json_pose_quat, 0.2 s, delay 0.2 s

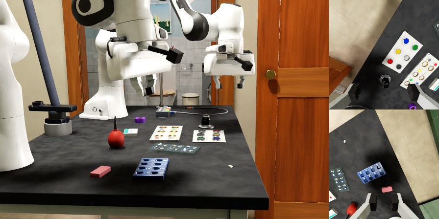R 500 -406 223, 15 -2 -99, -28 -96 -2, 23. L 625 131 175, 0 -10 -100, -72 -69 7, 80. Camera 797 -1232 334, -29 94 -18, 96 29 -2
{"right": {"position": [0.500, -0.406, 0.223], "rotation": [0.001, 0.987, -0.142, 0.077], "gripper": 0.023}, "left": {"position": [0.625, 0.131, 0.175], "rotation": [0.046, 0.920, -0.389, 0.020], "gripper": 0.080}}

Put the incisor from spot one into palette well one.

{"right": {"position": [0.494, -0.328, 0.189], "rotation": [0.030, 0.955, -0.259, 0.144], "gripper": 0.020}, "left": {"position": [0.624, 0.175, 0.182], "rotation": [0.046, 0.920, -0.389, 0.019]}}
